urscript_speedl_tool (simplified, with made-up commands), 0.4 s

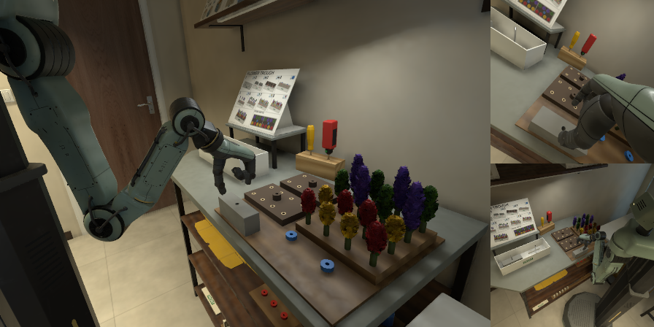R -52 320 682, -3 99 11, 84 -3 54, 43, tips 19 14 148, 20 99 150, 8 52 90, -13 48 80. Base. Camera 446, -3 35 93, 100 8 0

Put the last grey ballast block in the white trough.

speedl(in_tool([-0.038, -0.016, 0.047, 0.07, 0.01, 0.00]), a=5)
rq_move(160)
set_thumb([0.000, 0.000, 0.000])
set_index([0.000, 0.000, 0.000])
set_middle([0.000, 0.000, 0.000])
set_ring([0.000, 0.000, 0.000])
set_base([0.000, 0.000, 0.000])
